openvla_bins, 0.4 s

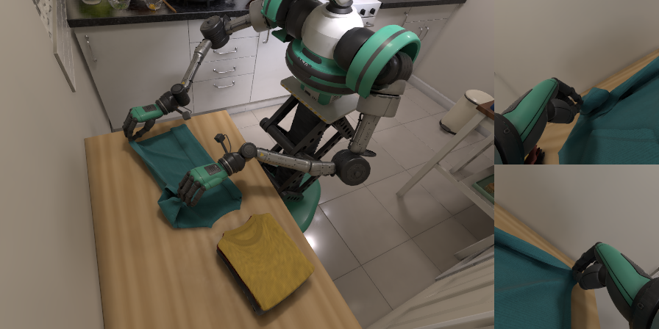R -394 -92 882, -53 76 37, -61 -4 -79, 0, tips 12 47 121, 17 59 126, 4 56 126, -12 50 122, -27 51 110. L -180 93 738, -58 75 32, 56 8 83, 0, tips 15 -52 120, 24 -57 126, 4 -48 122, -12 -49 122, -27 -51 109. Base. Camera 1485, 11 -64 -76

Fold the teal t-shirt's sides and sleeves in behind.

132 125 129 123 122 132 0 128 128 128 128 128 128 128 128 128 128 128 128 128 128 128 138 124 134 128 128 128 0 128 128 128 128 128 128 128 128 128 128 128 128 128 128 128 128 128 128
